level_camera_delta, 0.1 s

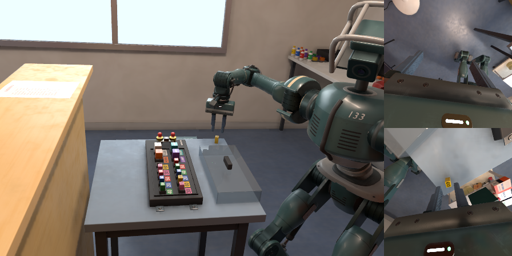R 143 554 1238, 0 100 -1, -98 0 20, 29. L 486 359 492, 0 100 0, -54 0 84, 110. Base. Camera 620, 3 41 91, 100 -6 0

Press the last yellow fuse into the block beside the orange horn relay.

R501509500500502499500 L500500500 B500500500
